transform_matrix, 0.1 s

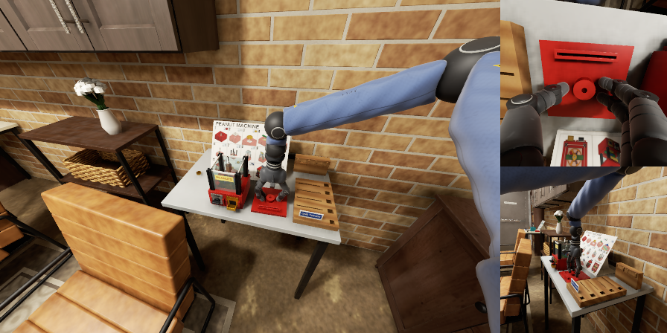R 674 -60 7, 0 0 -100, 14 99 0, 51, tips 0 -38 177, 15 36 178, -15 36 178. Base. Head 4 37. Camera 137 -6 586, 80 6 -60, 7 -100 -1
matrix: -0.991 0.136 0.002 0.674 0.136 0.991 0.001 -0.060 -0.002 0.001 -1.000 0.007; gripper: 0.051; thumb: 0.000 -0.038 0.177; index: 0.015 0.036 0.178; middle: -0.015 0.036 0.178
base: 0.000 0.000 0.000
head: 0.071 0.648

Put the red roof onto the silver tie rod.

matrix: -0.991 0.136 0.005 0.674 0.136 0.991 0.001 -0.059 -0.005 0.002 -1.000 0.004; middle: -0.015 0.036 0.179
